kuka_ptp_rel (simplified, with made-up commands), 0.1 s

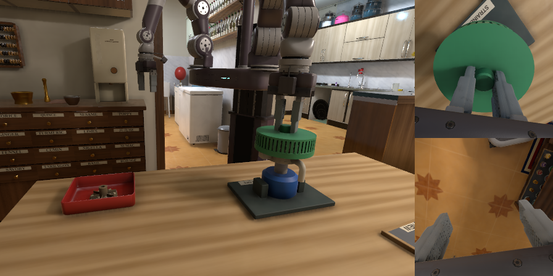R joints 15 5 34 120 0 21 -15, 320 -261 226, 0 0 -100, 0 100 0, 94. L joints 42 28 31 88 0 32 -31, 360 461 188, 1 0 -100, -20 98 0, 26. Torso joints 808. Base. Camera 870 716 305, -67 -69 -27, -72 69 3

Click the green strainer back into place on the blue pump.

R: PTP_REL {A1 -0.04, A2 0.00, A3 -0.02, A4 -0.01, A5 -0.04, A6 0.04, A7 0.08}
L: PTP_REL {A1 0.02, A2 0.34, A3 0.13, A4 -0.15, A5 0.00, A6 -0.31, A7 -0.01}
L: GRIP(0.0)
